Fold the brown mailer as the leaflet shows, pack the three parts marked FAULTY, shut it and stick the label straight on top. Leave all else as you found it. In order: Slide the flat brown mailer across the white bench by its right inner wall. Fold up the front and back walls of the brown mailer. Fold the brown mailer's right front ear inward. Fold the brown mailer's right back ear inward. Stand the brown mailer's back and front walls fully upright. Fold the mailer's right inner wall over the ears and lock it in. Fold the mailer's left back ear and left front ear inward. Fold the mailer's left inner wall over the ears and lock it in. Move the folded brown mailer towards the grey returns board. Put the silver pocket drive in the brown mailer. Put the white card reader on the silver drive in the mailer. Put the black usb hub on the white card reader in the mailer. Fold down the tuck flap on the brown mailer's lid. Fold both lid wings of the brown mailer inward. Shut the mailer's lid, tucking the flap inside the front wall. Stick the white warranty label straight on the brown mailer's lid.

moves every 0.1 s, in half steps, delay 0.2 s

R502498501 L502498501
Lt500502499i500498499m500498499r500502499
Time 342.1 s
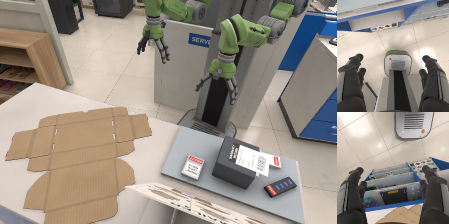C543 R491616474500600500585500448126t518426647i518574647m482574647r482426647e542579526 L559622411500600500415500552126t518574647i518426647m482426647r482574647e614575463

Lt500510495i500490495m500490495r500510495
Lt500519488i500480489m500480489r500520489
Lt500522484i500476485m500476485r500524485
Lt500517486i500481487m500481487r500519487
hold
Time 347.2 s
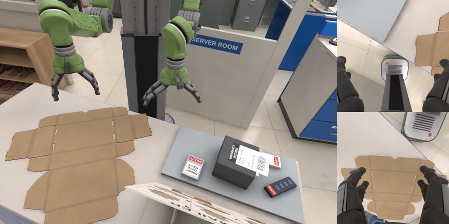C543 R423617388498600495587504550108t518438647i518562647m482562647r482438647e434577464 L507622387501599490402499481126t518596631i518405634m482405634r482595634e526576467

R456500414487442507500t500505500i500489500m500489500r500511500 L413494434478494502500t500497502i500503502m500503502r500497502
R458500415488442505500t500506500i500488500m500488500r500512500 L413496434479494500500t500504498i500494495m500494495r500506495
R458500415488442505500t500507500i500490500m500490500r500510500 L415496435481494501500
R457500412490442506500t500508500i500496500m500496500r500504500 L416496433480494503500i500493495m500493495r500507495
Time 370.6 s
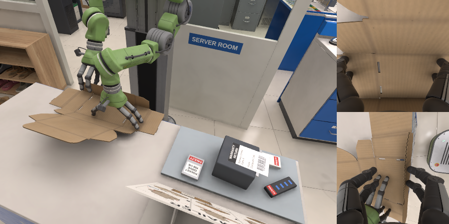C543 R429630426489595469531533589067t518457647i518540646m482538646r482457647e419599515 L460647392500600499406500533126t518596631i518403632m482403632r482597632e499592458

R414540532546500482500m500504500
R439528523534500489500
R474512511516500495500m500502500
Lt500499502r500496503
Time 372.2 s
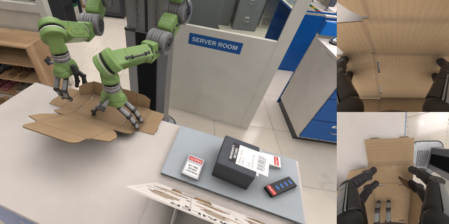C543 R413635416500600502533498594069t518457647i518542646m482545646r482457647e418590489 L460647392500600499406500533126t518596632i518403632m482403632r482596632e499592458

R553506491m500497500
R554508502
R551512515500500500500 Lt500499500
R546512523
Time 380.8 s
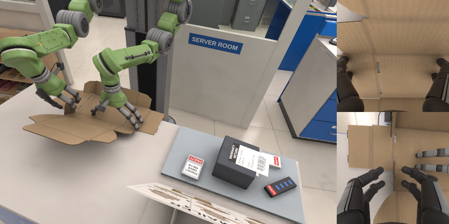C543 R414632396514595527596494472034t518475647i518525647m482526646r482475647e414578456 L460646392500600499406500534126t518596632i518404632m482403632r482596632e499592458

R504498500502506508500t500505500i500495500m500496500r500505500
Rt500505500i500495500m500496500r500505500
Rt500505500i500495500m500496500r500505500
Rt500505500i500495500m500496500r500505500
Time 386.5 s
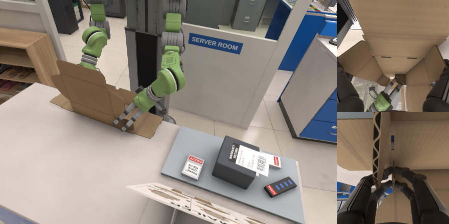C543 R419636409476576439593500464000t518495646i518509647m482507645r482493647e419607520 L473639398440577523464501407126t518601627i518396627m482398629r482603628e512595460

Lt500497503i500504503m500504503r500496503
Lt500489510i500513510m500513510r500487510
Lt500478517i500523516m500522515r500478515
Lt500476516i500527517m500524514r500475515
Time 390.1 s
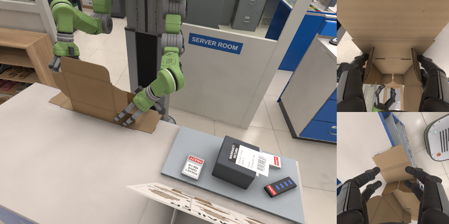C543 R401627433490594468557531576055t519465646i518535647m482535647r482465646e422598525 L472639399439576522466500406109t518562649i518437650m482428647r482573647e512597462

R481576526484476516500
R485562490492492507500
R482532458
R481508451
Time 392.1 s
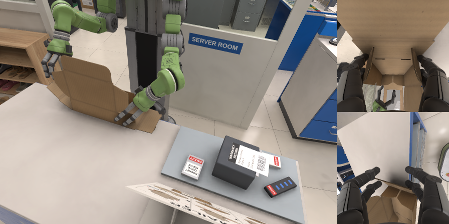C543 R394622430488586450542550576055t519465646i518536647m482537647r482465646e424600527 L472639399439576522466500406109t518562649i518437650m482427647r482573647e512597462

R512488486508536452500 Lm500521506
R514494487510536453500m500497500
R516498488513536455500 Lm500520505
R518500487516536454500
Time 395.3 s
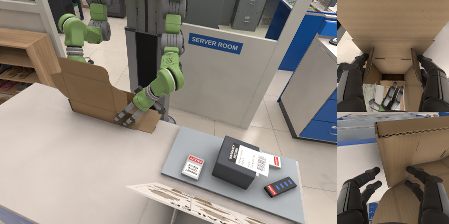C543 R420630410503587451593479468057t519465646i518538647m482536647r482465646e420605512 L472639399439577522466500406109t518562649i518437650m482427647r482573647e512597462

R492508493495498509500t500505500i500499500m500495500 L502500501r500501500
R492508493495498509500t500505500i500499500m500495500r500505500 Lt500502500m500501500
R494508494496498511500t500505500i500499500m500495500r500505500 Lt500502500
R496508498497500514500t500505500i500499500m500495500r500505500 Lr500498501
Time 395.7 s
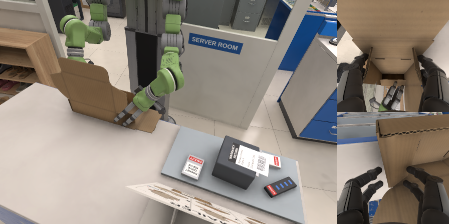C543 R419632409499586449594483470052t519471646i518539647m482530647r482470646e420606513 L472639399439576522466500406113t518565648i518435650m482425646r482576646e512597462

R498508499497502514500t500505500i500499500m500495500r500505500 Lm500502501
R500510500497502514500t500505500i500499500m500495500r500504500 Lr500497501
R500510500497500514500t500505500i500499500m500495500r500504500
R497510501498500512500t500505500i500499500m500495500r500504500 Li500502501m500503502r500496502
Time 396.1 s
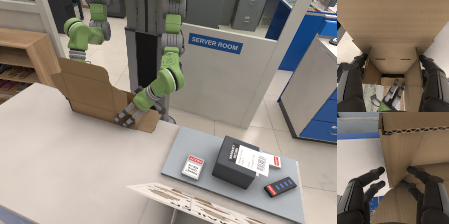C543 R418633408491584447595491470046t519477646i518540647m482524647r482476646e420606514 L472639399439576522466500406115t518566648i518435650m482425646r482576646e512597462

R496512503499500511500t500505500m500495500r500504500
R496512503499500511500t500505500m500499500r500504500 Lr500496502
R497512501498500508500t500504500r500504500 Lm500504502
R496510503t500499500r500504500 Li500502500m500505501r500495501
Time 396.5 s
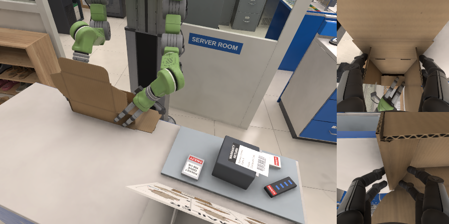C543 R417635408484582446595498470039t519483646i518539647m482521647r482480646e420606515 L473639398439576522466501406114t518566648i518436651m482425647r482576646e512597461

R496508503t500499500m500499500r500504500
R496506503r500504500 Li500502500r500495501
R496506503m500499500r500504500 Lr500495502
R496506503r500505500 Li500503501m500505502
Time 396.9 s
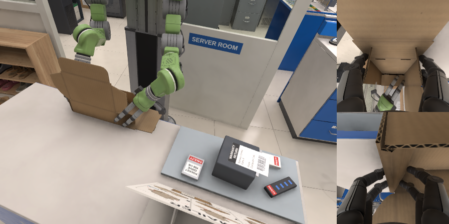C543 R417637408483582445595500470039t519483647i518539647m482522647r482485646e420606516 L472639398440576522466501406114t518566648i518436650m482426646r482574646e512597461

R496506503t500507497i500488498m500488496r500510496
R496506503t500519491i500470492m500471487r500526486
R498506504t500528484i500456483m500458476r500538474 Lt500500501r500495503
Rt500524486i500465484m500461476r500537474
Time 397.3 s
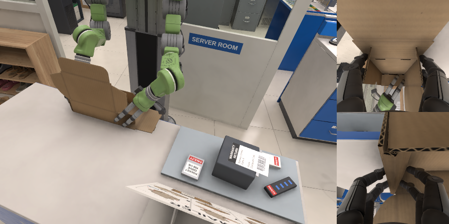C543 R416637408483582445595500470029t519488645i518532646m482520646r482488646e420607516 L472639398440576522466501406114t518566648i518436650m482426646r482575646e512597461

Rt500519489i500480492m500466479r500532477 Lm500506503r500494503
Ri500481492r500532478
Li500504501
R504498502495502502500t500514492i500487495m500472485r500526484 Lr500493502
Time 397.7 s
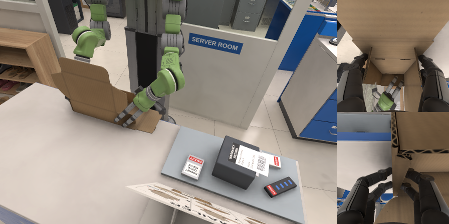C543 R416638408482582445595500470003t518495642i518514641m482513643r482494643e420607516 L473639398440577522466500406114t518566649i518436650m482425646r482575647e512597461

R504496502486504504500t500511494i500492497m500476488r500521488 Lt500499499m500507502
R502496501481506505500t500508496i500495499m500480491r500518490 Lm500508502
R502496501478506506500t500507497i500498500m500482492r500516492 Lm500508503
R502496501476508507500t500505498i500499501m500483493r500515493 Li500503501
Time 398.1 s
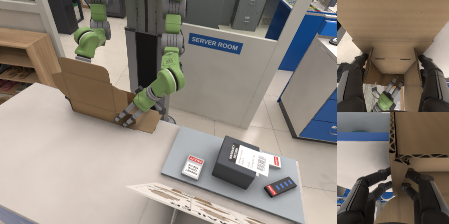C543 R416638408479577440595501468004t518494642i518514641m482514644r482494643e419607520 L473639398439576522466500406113t518566649i518437650m482426646r482574646e512597461

R500496500476508507500i500500501m500483492r500513493
R500498500475506509500t500504499m500484493r500512494 L505498503500498496500m500508503
R502498501473504508500t500503499i500500499r500510495 L516494500499498490500t500499501i500502501r500493503
R501502503472502510500r500509495 L524492497497496485500
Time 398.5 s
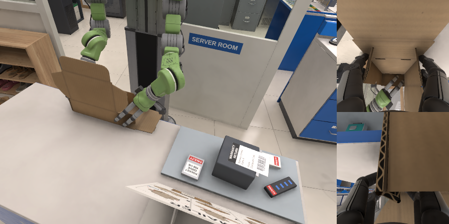C543 R415638407472566430593501463006t518494643i518516643m482515645r482495644e417607526 L473639398440577521466500406112t518566648i518438651m482427647r482575646e512597462

R500504504472500510500m500484493 L525490496495496484500i500499500
R500506504478500506500t500503499i500501500r500508496 L525488496495496484500i500498499
R501512503 L525488496495496484500t501500500m500503501
R497520501495500502500t500503499i500502502m500485494 L519492495498498487500i500498499m500501500
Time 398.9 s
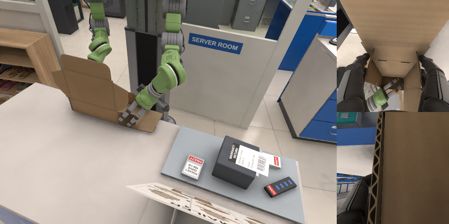C543 R416637408468552420593500463007t518493643i518516642m482515645r482495644e415607531 L478637397448584517469500405111t518565649i518438651m482431649r482572648e513595463

R497524501r500508496 L507496495m500499499r500499500
R497528501495502502500t500504498i500501501m500486494r500510495 Lm500498499
R496532500 Lm500497499r500503499
R495534502 Lm500497499r500504498
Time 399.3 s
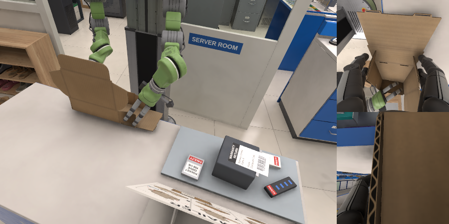C543 R416637408469551420593500464010t518492643i518518643m482514645r482494644e415607532 L481636397453587516469500405113t519565649i518436650m482431648r482569648e512594463

Lm500497499r500504499
Lr500503499
hold
hold
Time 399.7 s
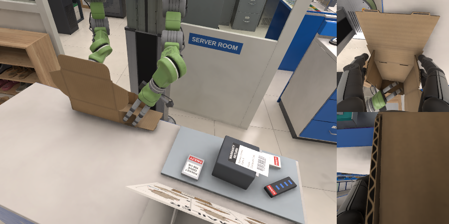C543 R416637407471552420594499465010t518492643i518518643m482514645r482494644e415607531 L481636397453587516469500405113t519565649i518436650m482427647r482573647e512594462

hold
hold
L501502494
L500504491
hold
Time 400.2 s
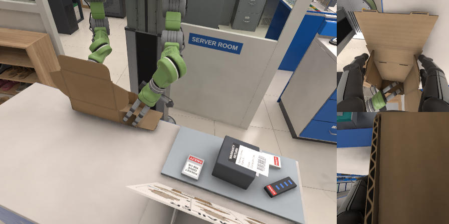C543 R417637407471553420594498465010t518492643i518518643m482514645r482494644e415607531 L481636397453587516469500405113t519565649i518436650m482427647r482574647e512594462

hold
hold
Rt500503499m500493497r500506497
R494532503491506509500t500501500m500499500r500501500
Rt500499500i500501500m500501500r500499500
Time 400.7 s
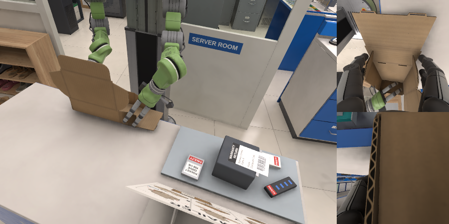C543 R417637407471553420594498465010t518492644i518518643m482515645r482494644e415607531 L481636396452587516469500405113t519565649i518436650m482426647r482574647e512594462

R493534501489504508500t500498500i500502500m500501500r500499500
Rm500501500r500499500
Ri500503501
Ri500504502
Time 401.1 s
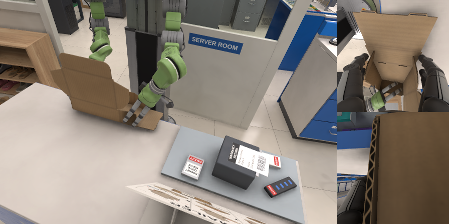C543 R417637408472551419594496465012t518489644i518517642m482516645r482491644e415607532 L481636396452587515469500405113t519565649i518436650m482426647r482574647e512594462

Rt500501499m500499500 Lt499500500
Ri500505502r500501499
Ri500506503
R489536499i500507503m500499500
R489540499
R489546499i500508503 Lm500501501
R489550499i500509503
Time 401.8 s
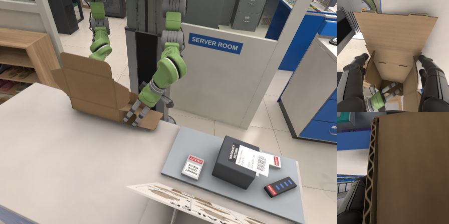C543 R417637408472551419593495465012t518489644i518517642m482516645r482491644e415607532 L481636396452587515469500405113t518566649i518436650m482426647r482574647e512594462

R489556499i500510504
Rt501502499i500510504m500498499 Lm500502500
R492556498495502518500i500511504
R492556498m500497499
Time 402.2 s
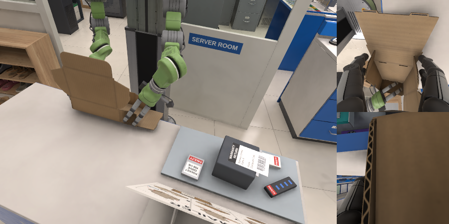C543 R417637408472551419593493463012t518489643i518518642m482517645r482492644e415607532 L481636397452587515469500405113t518566649i518436650m482427647r482574647e512594462

Ri500511505 Lt501500500
R493556496i500512505m500496499
R494546494500498516500t499501500
R495534493501496514500i500513505m500495498 L500504496
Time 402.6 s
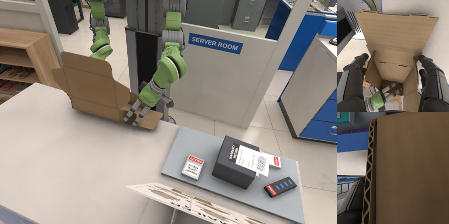C543 R417637408471550419593494463012t519490643i518518642m482517645r482492644e415607532 L481636397452587515469500405113t518565649i518436650m482427647r482574647e512594462

R498520492501496514500 L503506504t500501500m500500501
R498506492498498515500i500514505m500496499 L506510515
R499494490496500511500i500514505m500497499r500501500 L505514512m500499500
R502484492495502504500i500510503 L503516506t500502500i500498500
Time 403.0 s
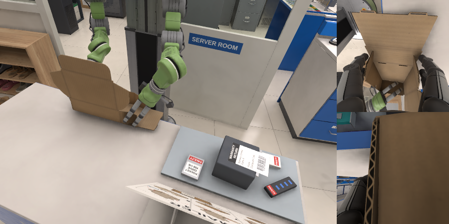C543 R417638407473555421595499468020t518489644i518525646m482514644r482490644e415607531 L482638398453587516469501405114t519566649i518436650m482427647r482574647e513595464

R501484494i500501500 L501516503
R501492498495500502500i500490497 L501518503
Ri500487496r500502499 L499518502t500501500
Ri500488497m500499500r500503499 L501520503t500502499i500501500r500499500
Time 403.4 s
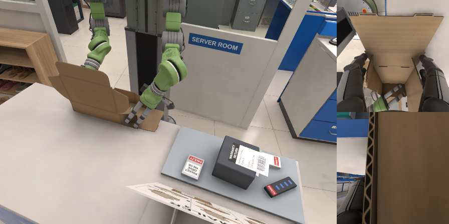C543 R418636406473554420595500468020t518489644i518525646m482514644r482490644e416607530 L482640398452587515470500405118t518567649i518433650m482426647r482575646e513596465

Rt500502499i500492498 L500520504i500503500
Ri500494499r500503499 Lr500499500
Rm500499500r500503499 Lt502501500i500505501r500498501
Ri500497500 Li500506502
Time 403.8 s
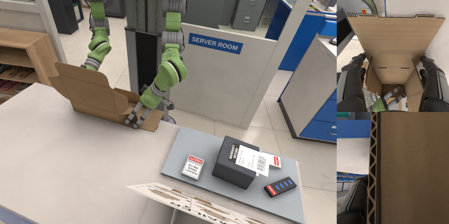C543 R418635406473553420595500468010t518489644i518515643m482514644r482490644e416607530 L482641398452587514470499405123t517569648i518431648m482426647r482575646e513596465

Rr500504499 Li500507502
Lt503500501i500508503
Rr500504498 Lt503499500i500509503
R501502498499500502500t500501500i500501500m500501500r500502498 Li500510503
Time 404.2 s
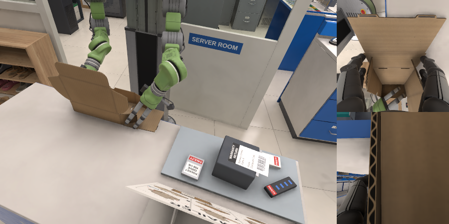C543 R418635406473553420595500467008t518489644i518514643m482514645r482491645e415607530 L482641398452587514470498405123t517570648i518431648m482426647r482574646e513596466

R501508498494500503500t501500500m500502500 Lt503499500i500510503
R502512501489500503500i500501499r500501498 Lt503498501i500511503
R502514501491500504500t500499499m500502500 Li500512503m500501500
R502520501 Lt503498501
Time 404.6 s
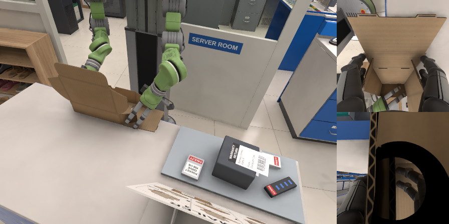C543 R418636406472550418595500468010t519488644i518514643m482516645r482490644e415607531 L482641399452587514469498405123t518570648i518431649m482426647r482574647e513596466

R500526500496500503500 Li500513504
R499530502 Lt503497502
R499534502494502503500t500501500r500504499 Lt503496502i500513504
R497538501491504504500 Li500514504
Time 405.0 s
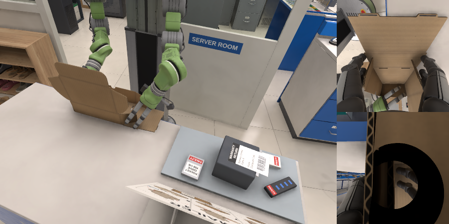C543 R418636406474551418595500469012t518486644i518515643m482517645r482487644e415607531 L482641399452587514469498405122t518571648i518432649m482427647r482574647e513596466

Rr500506499 Lt503495501
R493536501t500503499 Lt503494502i500513503
Rr500507498 L497516496t503493502
Rt500505499r500508498 Lt502492503
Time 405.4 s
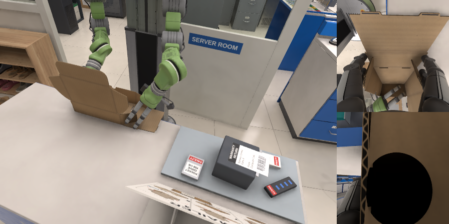C543 R419637406475552419594495468014t518485645i518515643m482517645r482487645e415607531 L482641399452587513469498405122t519572648i518434650m482427647r482574647e513596466

Rt500505498r500508497 Lt502491503i500513503
Rt501506498r500508497
Rr500508497 Lt502490503
R491528500491500516500t501497502i500504504m500501502r500499501 L499512497i500514503
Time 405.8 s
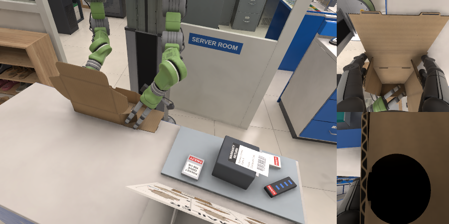C543 R419637406475553419594494467013t518485645i518515643m482517645r482488645e415607531 L482641399452587513469497405122t519571648i518434650m482427647r482574647e513597466

R496514500495500509500t500496502i500503504m500499502r500497502 L500506491507502499500t502489503
R500500500496500503500i500501503m500498501r500497501 L502498488
R498494499493504501500i500497501m500495501r500498501 L503490486505504498500t501489502i500515503
R497496501490506501500t500499500i500496500m500495500 L505486487
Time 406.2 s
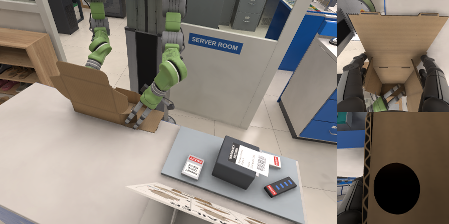C543 R420638407476556421595496468020t518482646i518518646m482517647r482484646e416607530 L482640398452587514469499405119t519569649i518433650m482427647r482573647e513596464

R499498506492506502500i500495500m500495500 L504482489503504499500i500512502r500500501
R500498509495506502500i500495500m500494500 L505480491t500496501i500508501r500501500
R498500508i500495500m500494500 L503486495t500497501i500507501
Ri500495500m500499499 L503496499500500500500t500498501i500506501
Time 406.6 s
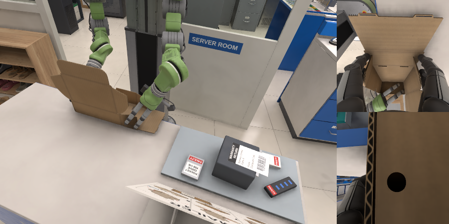C543 R419637407472553420593494464015t518481646i518512647m482511647r482483647e415607531 L483637395453587517466500406108t519565649i518440651m482427647r482574647e513594460

Ri500495500m500500499 Lt500499501i500504501
Rt500503499i500495498m500492497r500506498 Lt500499500i500502500
Rt500509497i500488494m500484494r500514495 Lt499500500i500501500
Rt500513495i500482490m500478490r500520492 Lt500501500i500499500
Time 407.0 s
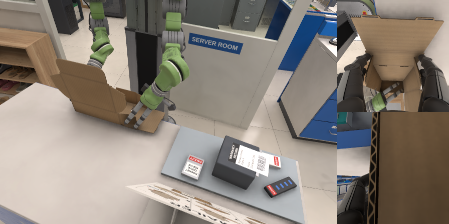C543 R419637407472553420593494464010t518482646i518509646m482509646r482485646e415607531 L483637394453587517466500406108t519565649i518442651m482427647r482574647e513593460

Rm500480490r500519492 L498498504t499503499i500494499
L499498506t500503499i500493499
Ri500486493 L499498506i500494499
hold
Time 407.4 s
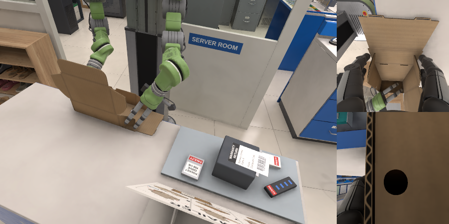C543 R419637407472553420593495464005t518485645i518506645m482507646r482487646e415607531 L483637395453587517466500406116t519568649i518436651m482427647r482574647e513593460

Rr500518492 Lt500501500r500499500
hold
Rt500515493i500479488m500473484r500525487 Lt500499498i500496496m500504500r500495500
Rt500524487i500469478m500463473r500536477 L501498503499500497500t500493498i500502496m500509500r500490500
Ri500468478m500462473 L501498503497500496500t500491498i500504497m500511499r500497500
Rm500462473r500536477 L499498502497500496500t500491500i500509499m500510500r500504500
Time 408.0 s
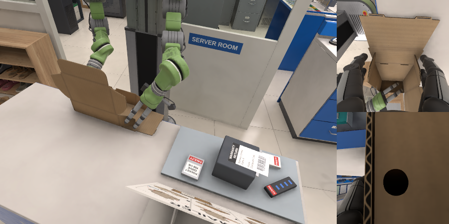C543 R419637407472553420593495464003t518486645i518505644m482507646r482487645e415607531 L483636395454587517466501406116t519566647i518434648m482432647r482569647e513593460

L499498502498500495500t500493500i500511500m500498500
R501504503 L501498503498500495500t500495500i500511500
R502504501500500500500 L501498503498500495500t500495500i500511500
R500506500 L499498502497500496500t500495500i500511500
